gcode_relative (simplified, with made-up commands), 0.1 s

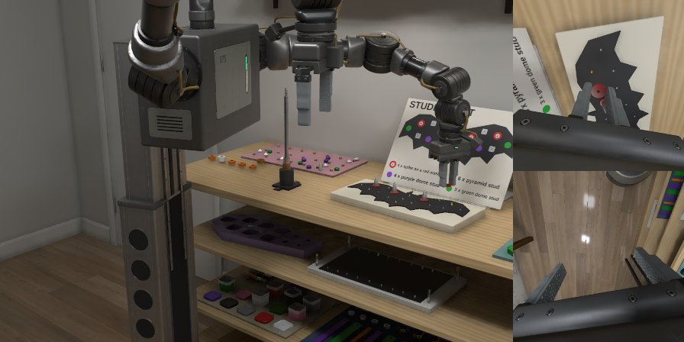R 477 -416 450, 0 0 -100, 0 100 0, 110. L 633 357 100, 0 0 -100, -69 -73 0, 23. Base. Camera 804 -1465 679, -37 88 -29, 92 38 -2

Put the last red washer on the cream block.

T2 G91 G1 X4.1 Y2.1 Z-4.0 A-0.2 B0.2 C3.7 S18.3
